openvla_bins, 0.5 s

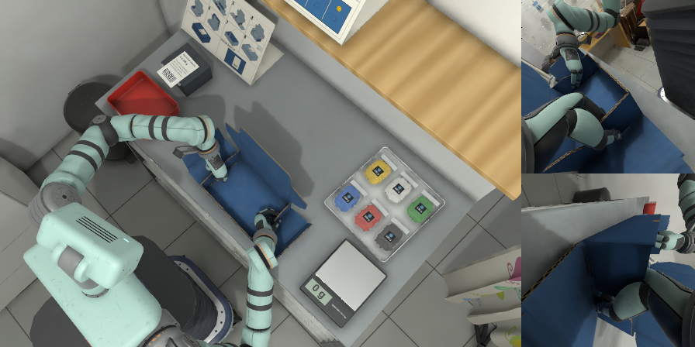R 47 134 1526, 62 -15 77, -61 -70 36, 0, tips 12 31 104, 18 40 105, 2 42 104. L -135 9 1557, -13 28 95, -68 -72 12, 0, tips 13 -29 104, 17 -41 105, 5 -42 104. Base. Camera 1511, -3 -32 -95

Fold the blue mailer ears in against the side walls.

128 128 128 128 128 128 2 128 129 127 128 127 126 128 128 128 121 97 72 113 148 116 54 128 136 128 128 118 127 128 120 129 128 128 128
